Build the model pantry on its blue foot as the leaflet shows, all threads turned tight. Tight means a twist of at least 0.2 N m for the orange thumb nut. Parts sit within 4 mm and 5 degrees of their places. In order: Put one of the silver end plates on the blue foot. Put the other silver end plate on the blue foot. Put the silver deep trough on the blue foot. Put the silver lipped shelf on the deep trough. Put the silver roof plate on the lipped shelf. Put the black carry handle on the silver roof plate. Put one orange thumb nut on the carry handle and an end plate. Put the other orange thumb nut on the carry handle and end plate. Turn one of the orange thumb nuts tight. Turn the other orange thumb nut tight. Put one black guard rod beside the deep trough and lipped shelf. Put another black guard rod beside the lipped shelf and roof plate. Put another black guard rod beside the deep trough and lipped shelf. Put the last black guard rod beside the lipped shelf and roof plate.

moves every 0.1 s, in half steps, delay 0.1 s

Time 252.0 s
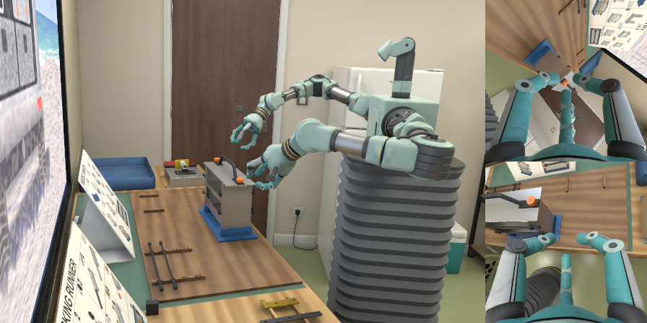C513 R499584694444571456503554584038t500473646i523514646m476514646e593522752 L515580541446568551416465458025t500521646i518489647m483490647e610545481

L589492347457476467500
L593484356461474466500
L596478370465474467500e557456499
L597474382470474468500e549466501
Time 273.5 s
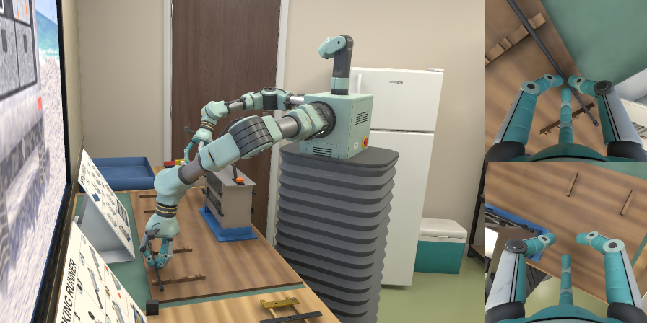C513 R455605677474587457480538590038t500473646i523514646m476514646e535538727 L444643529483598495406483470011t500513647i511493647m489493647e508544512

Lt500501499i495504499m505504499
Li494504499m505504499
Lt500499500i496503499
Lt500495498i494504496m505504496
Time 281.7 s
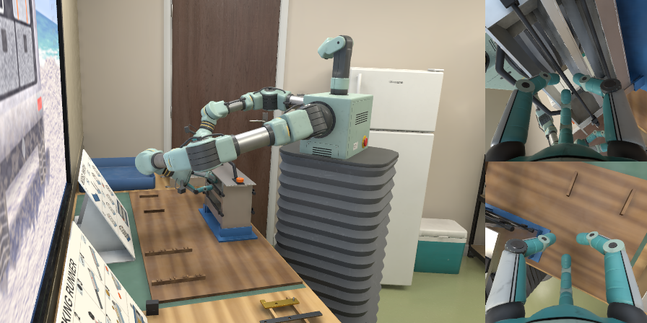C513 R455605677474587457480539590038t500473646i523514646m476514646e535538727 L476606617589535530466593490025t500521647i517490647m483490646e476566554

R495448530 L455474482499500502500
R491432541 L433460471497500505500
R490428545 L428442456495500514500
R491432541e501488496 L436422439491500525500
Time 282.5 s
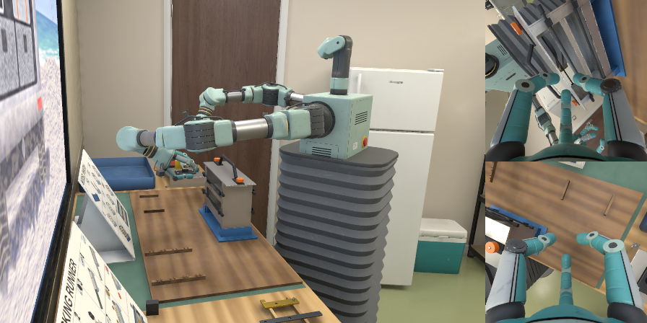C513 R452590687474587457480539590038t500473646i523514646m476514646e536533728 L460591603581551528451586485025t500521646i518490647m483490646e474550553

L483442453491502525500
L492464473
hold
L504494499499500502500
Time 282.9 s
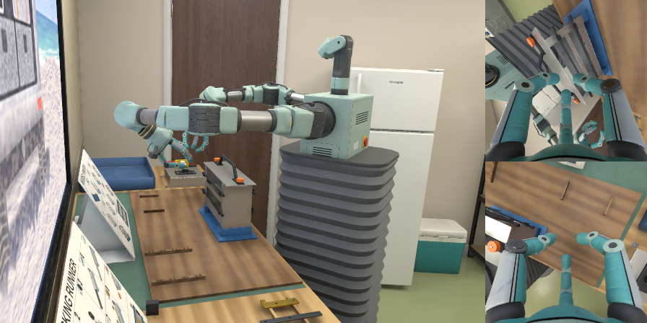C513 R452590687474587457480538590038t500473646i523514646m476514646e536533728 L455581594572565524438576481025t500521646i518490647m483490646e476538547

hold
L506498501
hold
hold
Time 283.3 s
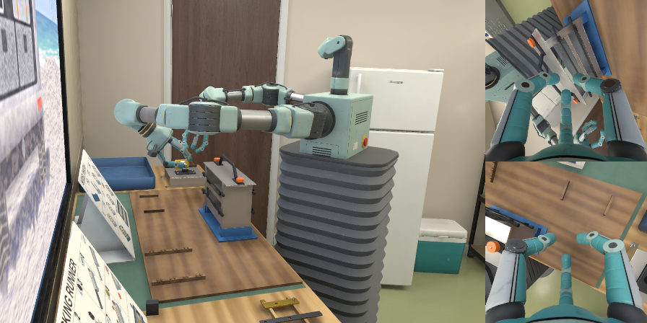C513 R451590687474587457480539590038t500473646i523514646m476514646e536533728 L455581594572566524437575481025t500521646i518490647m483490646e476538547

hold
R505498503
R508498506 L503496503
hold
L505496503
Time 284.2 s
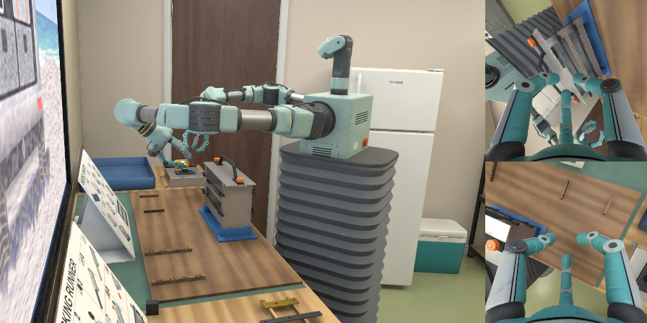C513 R452590688474587457480539590038t500473646i523514646m476514646e537533729 L455581594572566524437575481025t500521646i518490647m483490646e476538547

hold
hold
hold
hold
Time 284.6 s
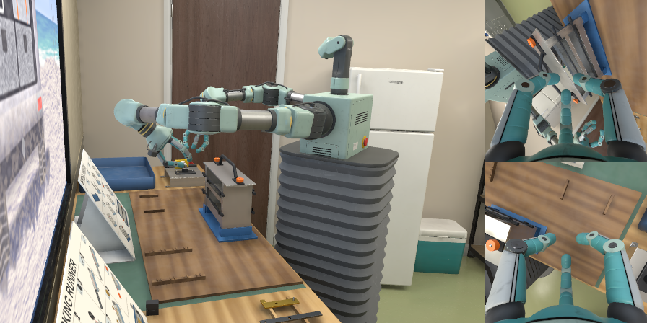C513 R452590688474587457480538590038t500473646i523514646m476514646e537533729 L455581594572566524437575481025t500521646i518490647m483490646e476538547

hold
hold
hold
hold
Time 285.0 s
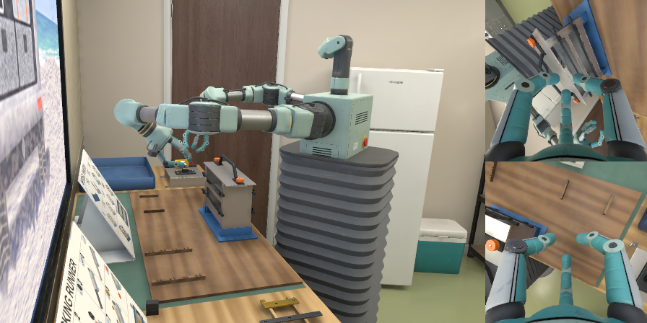C513 R452590688474587457480539590038t500473646i523514646m476514646e537533729 L455581594572566524437575481025t500521646i518490647m483490646e476538547

done
